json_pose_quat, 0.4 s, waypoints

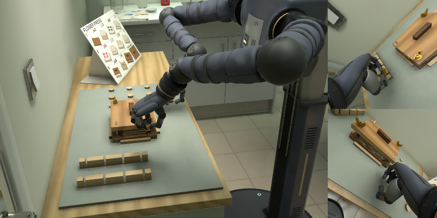R 381 -102 32, 0 0 -100, 100 6 0, 12, tips 18 28 106, 17 66 108, 7 44 74, -9 40 66, -21 39 60. L 508 196 107, 0 0 -100, -98 20 0, 2, tips 18 -34 106, 19 -57 108, 7 -45 63, -10 -43 56, -22 -41 51. Base. Camera 594 1087 635, -13 -88 -46, -99 17 -3
{"right": {"position": [0.381, -0.102, 0.032], "rotation": [0.001, 0.685, 0.729, -0.001], "gripper": 0.012, "thumb": [0.018, 0.028, 0.106], "index": [0.017, 0.066, 0.108], "middle": [0.007, 0.044, 0.074], "ring": [-0.009, 0.040, 0.066], "little": [-0.021, 0.039, 0.060]}, "left": {"position": [0.508, 0.196, 0.107], "rotation": [0.000, -0.634, 0.774, 0.000], "gripper": 0.002, "thumb": [0.018, -0.034, 0.106], "index": [0.019, -0.057, 0.108], "middle": [0.007, -0.045, 0.063], "ring": [-0.010, -0.043, 0.056], "little": [-0.022, -0.041, 0.051]}, "base": [0.000, 0.000, 0.000]}

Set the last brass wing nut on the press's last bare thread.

{"right": {"position": [0.394, -0.144, 0.042], "rotation": [-0.001, 0.851, 0.526, 0.000], "thumb": [0.017, 0.028, 0.107], "middle": [0.007, 0.044, 0.073], "ring": [-0.009, 0.040, 0.065], "little": [-0.021, 0.039, 0.059]}, "left": {"position": [0.568, 0.125, 0.097], "gripper": 0.000, "thumb": [0.018, -0.040, 0.104], "index": [0.020, -0.050, 0.105], "little": [-0.021, -0.041, 0.052]}, "base": [0.000, 0.000, 0.001]}
